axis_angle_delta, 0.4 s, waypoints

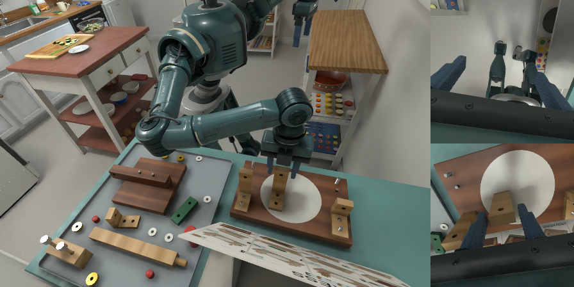R 456 -349 138, 1 1 -100, 97 25 1, 49. L 313 163 286, 0 0 -100, 0 -100 0, 110. Base. Camera 544 -719 613, -45 55 -70, 83 55 -10

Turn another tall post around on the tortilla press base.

right position: 0.0 0.0 -0.8; rotation: 0.16 -0.99 0.05 0.1
base: 0.0 0.0 0.0
